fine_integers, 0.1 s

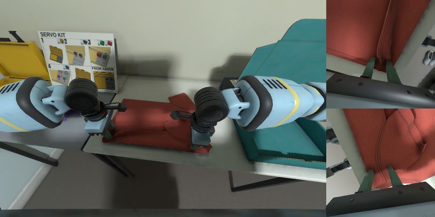R 417 -118 17, 0 0 -100, 99 -13 0, 40. L 458 220 17, 0 0 -100, -100 -3 0, 31. Base. Head 0 49. Camera 230 0 426, 66 0 -75, 0 -100 0
41697,-11797,1691,23563,20766,-100,4016,45778,22038,1742,-22455,21890,4,3149,0,0,0,-4,8500

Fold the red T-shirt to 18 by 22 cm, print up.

41700,-11796,1791,23576,20778,-130,4023,45778,22037,1842,-22456,21882,8,3164,-1,0,0,-10,8500
